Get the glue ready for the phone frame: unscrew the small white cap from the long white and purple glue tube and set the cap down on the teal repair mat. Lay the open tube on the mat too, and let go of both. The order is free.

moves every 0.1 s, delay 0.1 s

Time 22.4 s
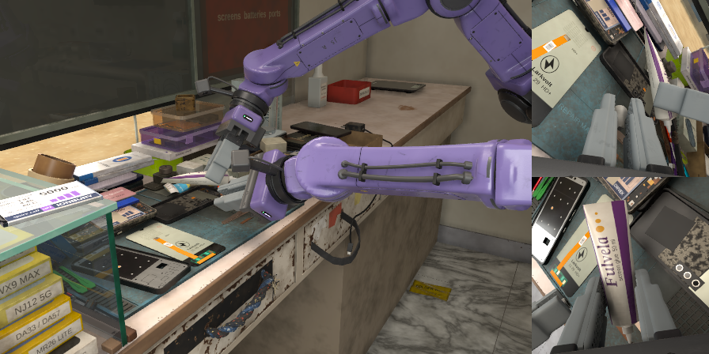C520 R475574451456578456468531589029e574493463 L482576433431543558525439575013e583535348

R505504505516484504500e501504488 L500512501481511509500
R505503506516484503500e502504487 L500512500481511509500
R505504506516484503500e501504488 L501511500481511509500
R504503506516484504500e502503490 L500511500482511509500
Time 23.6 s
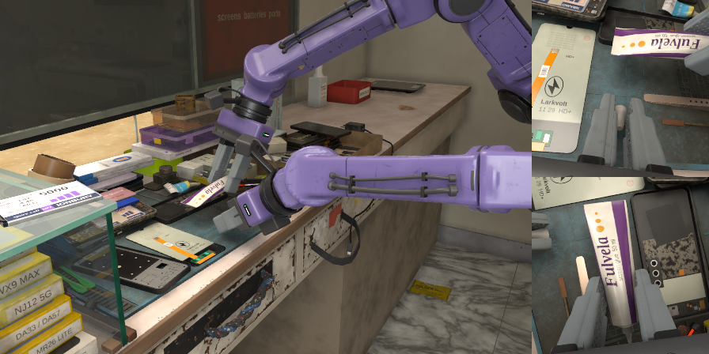C520 R480580456463591480423482562029e576494457 L482586433437557553564500577013e581538354

R501523500 L500505500
R500519500 L500504500
R500511500
hold
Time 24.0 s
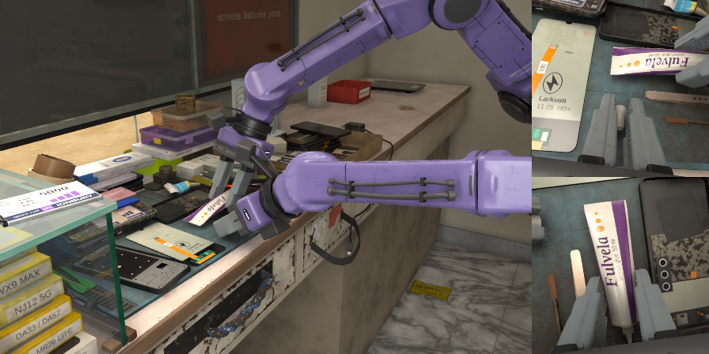C520 R480588457463591482422480559029e573497457 L482588433437557553564500577013e581539354

hold
R501500500500500500514 L500500500500500500515
R500500500500500500508
L501500500
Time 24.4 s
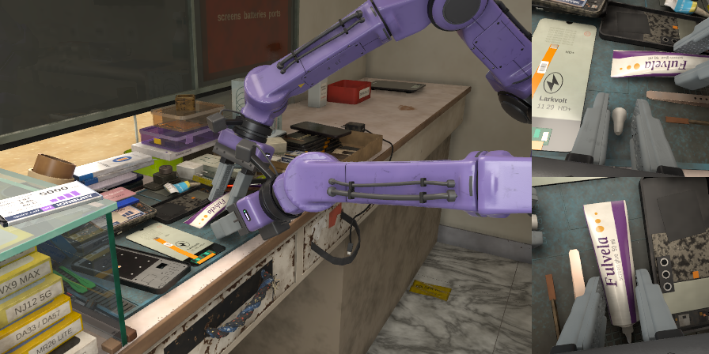C520 R479588457463591482422480559042e573498457 L482588433437557553564500577028e581539354

hold
R500499500 L500498499
R500490500 L500489500
R501478500 L501478499
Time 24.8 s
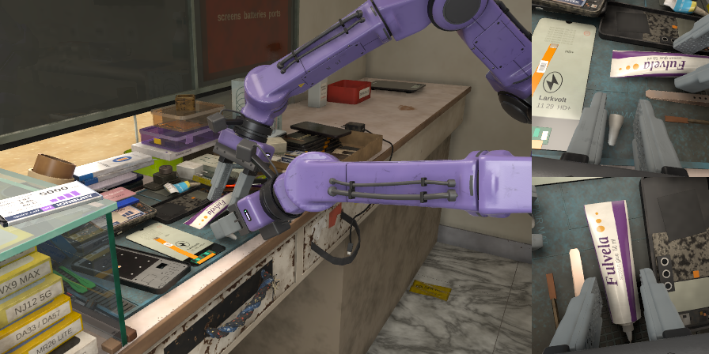C520 R480588457463591482422480559037e573498457 L482588433437557553564500577028e581539354

R505463502 L507466495
R510455504 L513459490
R513452507e523475507 L518458485
R515454507e523475509 L520461483
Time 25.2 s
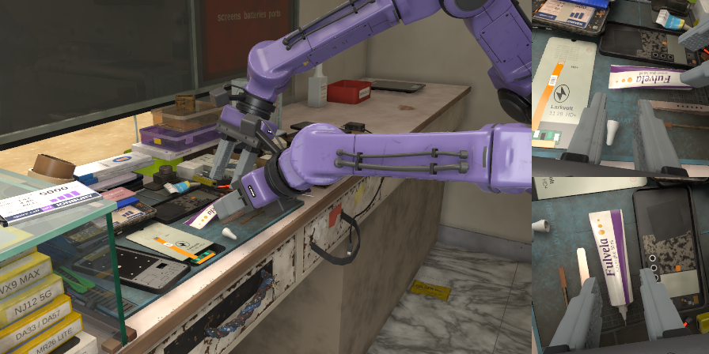C520 R482575458463591482422480559037e577493457 L484576431437557553564500577028e582532351

R514461507 L519468484
R511469506 L516476487
R507482504 L510486492
hold
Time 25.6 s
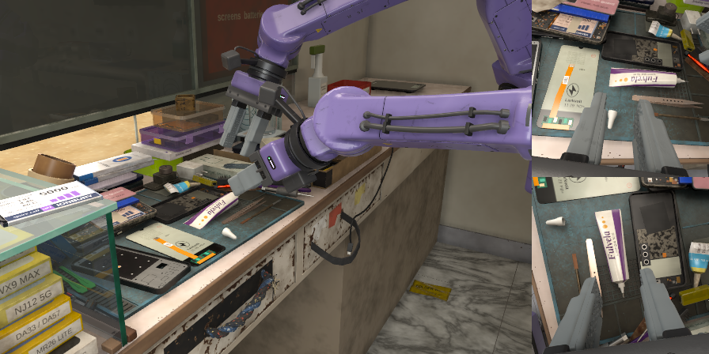C520 R486562460462591482422480559037e585485459 L491565426437557552564500577028e586523341

L501499500
hold
hold
hold
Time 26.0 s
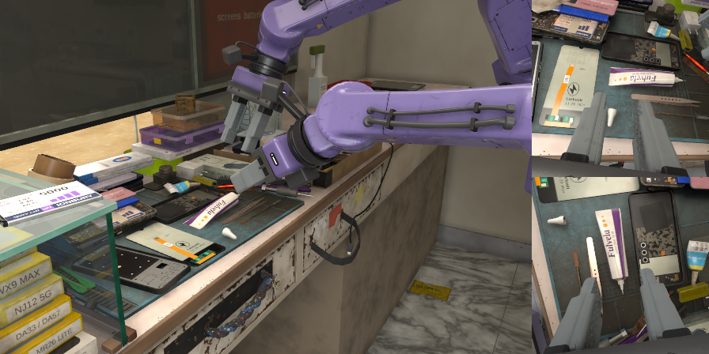C520 R487561460463591482422480559037e586484460 L491564426437557553564500577028e587521340

hold
hold
hold
hold
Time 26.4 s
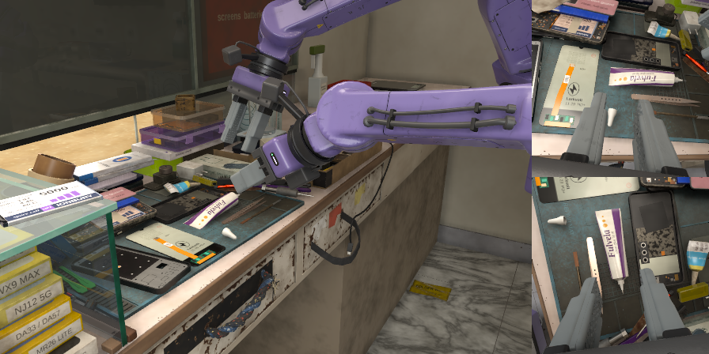C520 R487561460463591482422480559037e586484460 L491564425437557553564500577028e587521340

hold
hold
hold
hold
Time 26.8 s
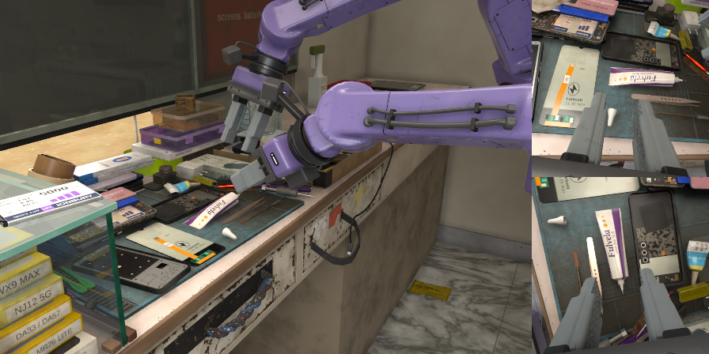C520 R487561460463591482422480559037e586484460 L491564425437557553564500577028e587521340

done
